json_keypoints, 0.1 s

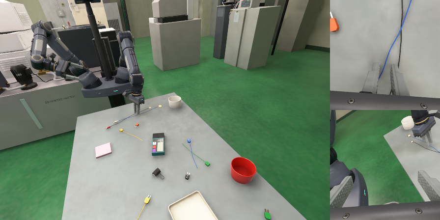R 387 -103 286, -7 89 -45, 94 -10 -33, 110. L 581 222 27, 10 -17 -98, -85 -52 0, 18. Base. Camera 1497 272 601, -83 13 -54, 21 98 -8
{"right": {"points": [394.8, -209.7, 340.3, 325.6, -96.6, 308.0, 447.6, -109.0, 264.8]}, "left": {"points": [569.4, 242.4, 144.8, 565.2, 212.4, 27.2, 597.7, 232.3, 27.1]}, "base": [0.0, 0.0, 0.000]}

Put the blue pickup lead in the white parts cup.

{"right": {"points": [394.7, -209.6, 340.3, 325.5, -96.4, 308.0, 447.5, -108.8, 264.9]}, "left": {"points": [569.7, 242.0, 138.1, 565.2, 212.1, 20.4, 597.7, 231.9, 20.3]}}
